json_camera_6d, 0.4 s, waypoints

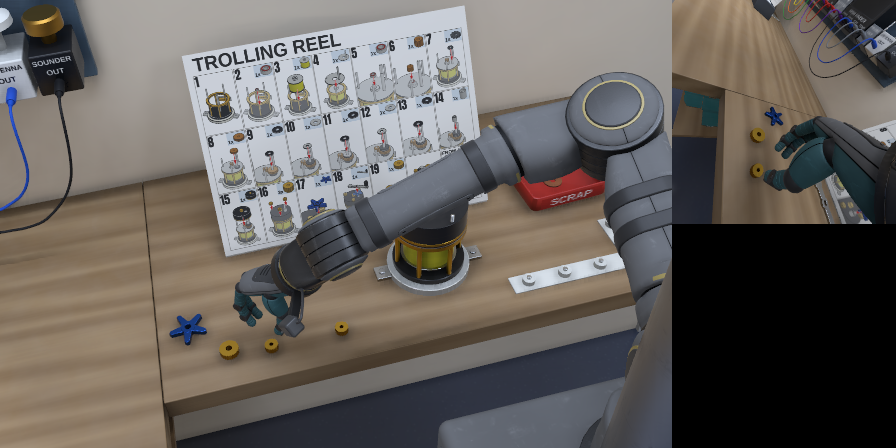R -90 127 987, 5 71 71, -85 -34 40, 26, tips 13 20 105, 20 59 105, 5 59 105. Base. Camera 1658, -6 -71 -70
{"arm": {"position": [-0.090, 0.127, 0.987], "rotation": [-0.525, 0.622, -0.582, -0.850, -0.339, 0.404], "gripper": 0.026, "thumb": [0.013, 0.020, 0.105], "index": [0.020, 0.059, 0.105], "middle": [0.005, 0.059, 0.105]}, "base": [0.000, 0.000, 0.000]}

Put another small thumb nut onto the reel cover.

{"arm": {"position": [-0.086, 0.161, 1.016], "rotation": [-0.525, 0.622, -0.582, -0.850, -0.339, 0.404], "gripper": 0.026, "thumb": [0.013, 0.020, 0.105], "index": [0.020, 0.059, 0.105], "middle": [0.005, 0.059, 0.105]}, "base": [0.000, 0.000, 0.000]}
